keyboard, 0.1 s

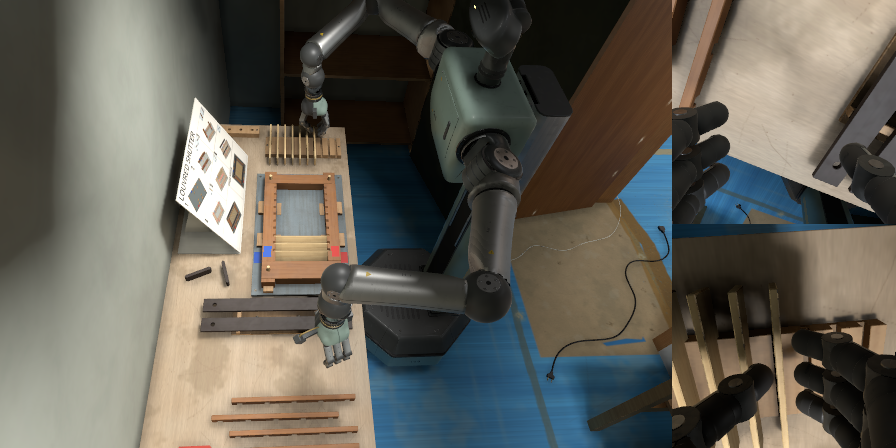R 30 1221 1322, 8 100 1, 99 -8 7, 13, tips 0 -16 145, 23 14 147, 0 14 146, -23 14 146. L 80 1153 471, 0 100 1, -42 0 91, 72, tips 0 46 145, 23 -44 147, 0 -44 146, -23 -44 147. Base. Camera 1289, 7 81 59, 100 -9 0

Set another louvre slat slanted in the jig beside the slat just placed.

R> f1 w1 L> x1
